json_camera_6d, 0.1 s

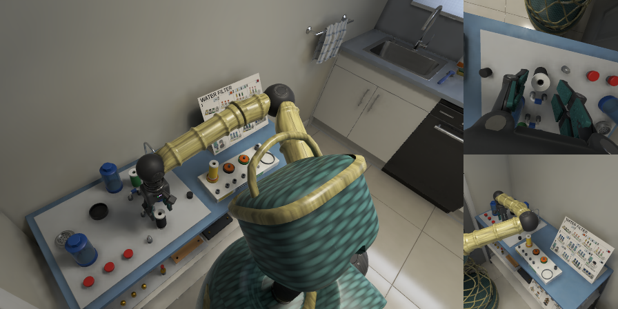R -264 195 939, -11 67 73, -77 41 -49, 56. Camera 986, 11 -67 -73
{"arm": {"position": [-0.264, 0.195, 0.939], "rotation": [0.633, 0.617, -0.468, -0.767, 0.413, -0.491], "gripper": 0.056}}

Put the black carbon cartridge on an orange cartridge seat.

{"arm": {"position": [-0.266, 0.202, 0.949], "rotation": [0.632, 0.618, -0.467, -0.767, 0.413, -0.491], "gripper": 0.056}}
